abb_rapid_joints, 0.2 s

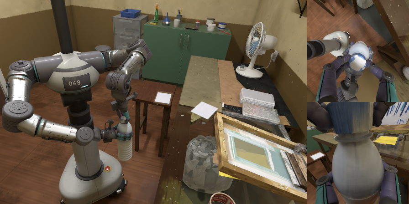R joints 80 15 72 80 26 -20 -37, 370 124 105, 9 98 -17, 100 -9 0, 39, tips 0 -26 95, 8 23 96, -8 25 96. L joints 120 18 61 79 -59 -89 -124, 370 106 176, -10 14 -98, 99 10 -8, 24, tips 0 18 96, 8 -17 97, -8 -17 97. Torso joints 234. Camera 905 -120 641, -70 46 -55, 51 86 6
T_ROB_R: MoveAbsJ [80.3,15.5,72.3,80.4,25.9,-20.3,-36.8], vmax, fine, tool0;
T_ROB_R: g_MoveTo 38.6;
T_ROB_R: Set_thumb [0.0,-26.1,95.0];
T_ROB_R: Set_index [7.6,23.0,95.9];
T_ROB_R: Set_middle [-7.6,24.6,96.1];
T_ROB_L: MoveAbsJ [120.1,18.0,61.2,79.2,-59.0,-89.2,-124.0], vmax, fine, tool0;
T_ROB_L: g_MoveTo 24.0;
T_ROB_L: Set_thumb [0.0,18.2,95.7];
T_ROB_L: Set_index [7.6,-17.0,96.8];
T_ROB_L: Set_middle [-7.6,-17.3,96.7];
Set_torso [234.3];

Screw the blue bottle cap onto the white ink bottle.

T_ROB_R: MoveAbsJ [80.5,15.6,72.2,80.7,25.9,-20.2,-36.7], vmax, fine, tool0;
T_ROB_R: g_MoveTo 24.2;
T_ROB_R: Set_thumb [0.0,1.2,86.9];
T_ROB_R: Set_index [7.6,-2.5,86.1];
T_ROB_R: Set_middle [-7.6,-1.8,86.4];
T_ROB_L: MoveAbsJ [120.1,18.1,61.2,79.3,-59.0,-89.1,-124.0], vmax, fine, tool0;
T_ROB_L: g_MoveTo 26.3;
T_ROB_L: Set_thumb [0.0,19.1,95.6];
T_ROB_L: Set_index [7.6,-17.8,96.9];
T_ROB_L: Set_middle [-7.6,-18.1,96.7];
